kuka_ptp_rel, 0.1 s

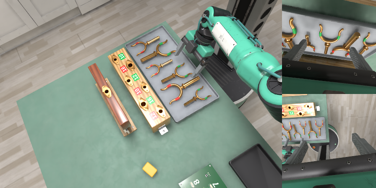R joints 116 45 -94 109 112 -97 65, 516 -195 395, 0 0 -100, 0 -100 0, 110. L joints 88 28 -126 138 32 -79 -63, 395 101 62, 47 -7 -88, 13 99 -1, 106. Torso joints 661. Camera 745 421 844, -16 -38 -91, -80 59 -11

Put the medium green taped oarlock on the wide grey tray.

L: PTP_REL {A1 1.84, A2 0.36, A3 1.49, A4 1.49, A5 2.63, A6 -0.59, A7 -0.29}
L: GRIP(110.0)
